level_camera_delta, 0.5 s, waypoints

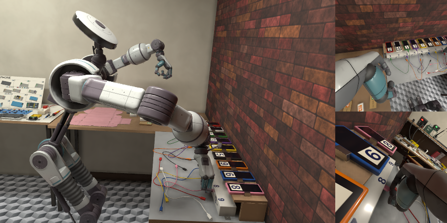R 219 684 1051, 0 100 -1, 4 -1 -100, 0, tips 22 48 134, 28 65 136, 9 56 79. L -30 287 1849, -33 81 -49, -91 -42 -8, 9, tips 24 -37 133, 26 -80 135, 9 -54 93. Base. Camera 707, 2 28 96, 100 -6 0

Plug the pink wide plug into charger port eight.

R505500499500500499500t504510493i502493492m500499505 L503501500500500500499t500500500i499499500m500500500 B500500501
